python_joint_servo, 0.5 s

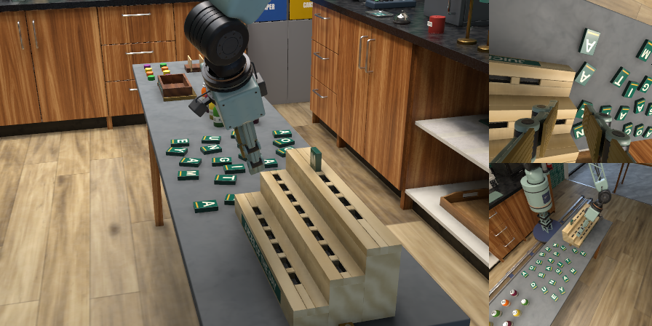R joints 11 52 95 -37 52 14, 757 -303 155, -27 -43 -86, 12 -90 41, 40. Torso joints 226. Camera 1034 858 642, -20 -90 -39, -97 23 -2
arm.servo_j([0.190, 0.912, 1.655, -0.649, 0.903, 0.243])
arm.gripper.move(0.040)
torso.move(0.226)

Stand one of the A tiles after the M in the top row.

arm.servo_j([0.296, 0.864, 1.840, -0.939, 0.391, 0.510])
